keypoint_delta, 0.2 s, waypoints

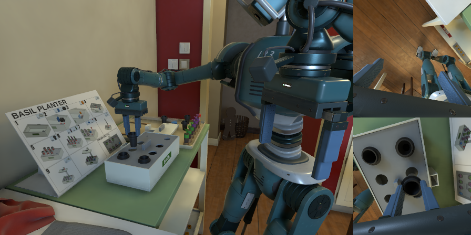R -164 295 757, 1 100 0, -94 1 33, 33. L 181 154 315, 0 100 1, -25 -1 97, 110. Base. Camera 447, 0 30 95, 100 0 0

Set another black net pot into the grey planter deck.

R498504494494500500503499497 L501500503500501497500499497 B500500500
